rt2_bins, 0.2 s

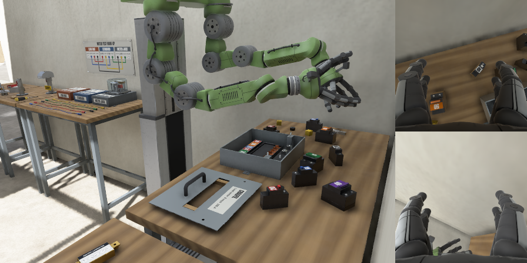R 718 -85 339, 89 45 11, 31 -41 -85, 126, tips 18 -74 147, 18 74 147, -18 74 147, -18 -74 147. L 676 147 211, 57 -19 -80, -31 -95 0, 126, tips 18 74 147, 18 -74 147, -18 -74 147, -18 74 147. Base. Camera 853 -1061 485, -56 76 -32, 81 58 -4

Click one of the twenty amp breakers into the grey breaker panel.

0 123 148 110 76 138 150 0 128 128 128 128 128 128 128 128 128 128 128 128 128 128 128 128 128 128 0 128 128 128 128 128 128 128 128 128 128 128 128 128 128 128
